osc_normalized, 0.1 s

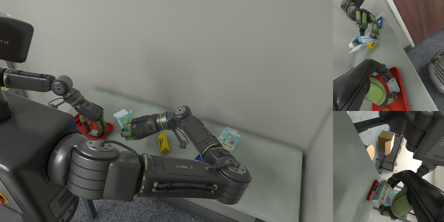R 389 -80 90, 36 80 -48, -91 41 0, 51, tips 15 13 124, 24 79 125, 6 80 126, -10 43 56, -22 42 51. L 374 93 19, 1 -1 -100, -14 99 -1, 32, tips 16 -19 124, 24 -68 125, 7 -65 125, -10 -40 66, -21 -39 59. Base. Camera -195 -481 773, 70 31 -65, 42 -91 1

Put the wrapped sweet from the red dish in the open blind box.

[0.000, 0.000, 0.000, 0.000, 0.000, 0.000, 0.25, 0.000, 0.000, 0.000, 0.000, 0.000, 0.000, 0.000, 0.000, 0.000, 0.000, 0.000, 0.000, 0.000, 0.000, 0.000, 0.000, 0.000, 0.000, 0.000, 0.000, 0.000, 0.70, 0.000, 0.000, 0.000, 0.000, 0.008, 0.000, 0.000, 0.008, -0.003, 0.000, 0.000, 0.000, 0.000, 0.000, 0.000, 0.000, 0.000, 0.000]
